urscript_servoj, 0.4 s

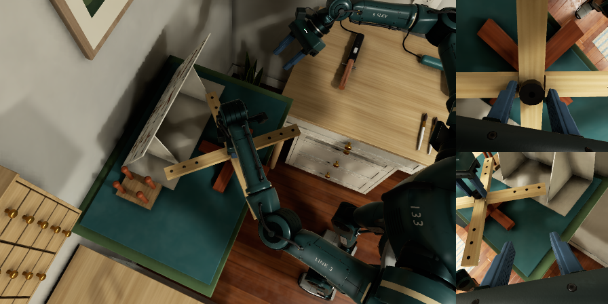R joints 84 65 -79 89 -64 55 -40, 568 -279 217, 43 61 -67, 82 -57 0, 51. L joints 74 -3 -55 48 53 -105 78, 576 13 120, -1 2 -100, -59 80 2, 43. Torso joints 468. Base. Camera 374 374 1117, 19 -32 -93, -87 -49 -2
servoj([1.4633, 1.1431, -1.3824, 1.5487, -1.1217, 0.9657, -0.6979]) # right
rq_move(138) # right
servoj([1.2946, -0.0589, -0.9668, 0.8395, 0.9325, -1.8300, 1.3696]) # left
rq_move(156) # left
set_torso([0.468])
set_base([0.000, 0.000, 0.0000])

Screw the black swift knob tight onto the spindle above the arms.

servoj([1.4624, 1.1427, -1.3828, 1.5481, -1.1216, 0.9648, -0.6989]) # right
servoj([1.2558, -0.0834, -0.8721, 0.8473, 0.8255, -1.8646, 2.2668]) # left
